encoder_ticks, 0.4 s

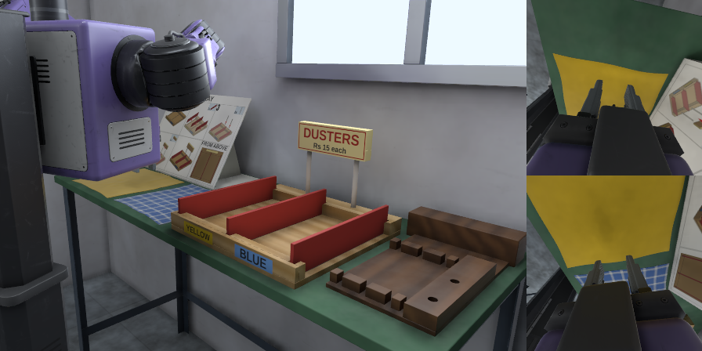R joints 106 -19 56 63 -34 -77 24, 462 152 55, 0 0 -100, 92 -39 0, 42. L joints 131 17 0 90 -4 -49 80, 541 336 55, 0 0 -100, 92 -39 0, 42. Torso joints 730. Base. Camera -526 -658 349, 89 38 -25, 40 -92 2
3253,1833,2687,2765,1658,1176,2317,42,3544,2237,2053,3072,1998,1496,2963,42,730,0,0,2048

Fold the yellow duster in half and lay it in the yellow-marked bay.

3145,1824,2684,2716,1559,1199,2318,42,3452,2238,2061,3040,1976,1567,2942,42,730,0,0,2048
